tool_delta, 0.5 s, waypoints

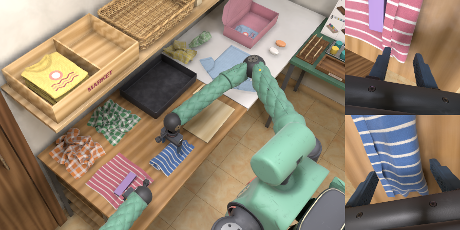R 50 1592 1012, 0 100 0, -77 0 63, 90. L -145 1603 701, -32 91 27, 71 42 -57, 40. Base. Camera 2474, 3 80 61, 100 -4 0

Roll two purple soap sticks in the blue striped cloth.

R499509540500500500496 L500500500 B500500499
